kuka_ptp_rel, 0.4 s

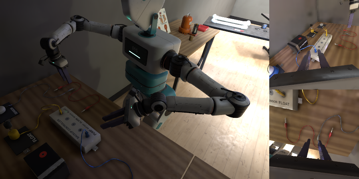R joints 103 41 -104 84 -72 94 25, 479 -248 113, -20 1 -98, 27 -96 -7, 35. L joints 79 88 -81 129 -93 34 2, 481 231 178, 63 -53 -57, -64 -77 0, 32. Torso joints 310. Base. Camera 701 661 762, -51 -58 -63, -79 61 7

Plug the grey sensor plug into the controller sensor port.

R: PTP_REL {A1 -6.80, A2 -8.66, A3 -3.85, A4 -16.73, A5 2.52, A6 8.14, A7 -3.58}
L: PTP_REL {A1 0.00, A2 0.05, A3 -0.01, A4 0.06, A5 -0.04, A6 -0.02, A7 0.03}
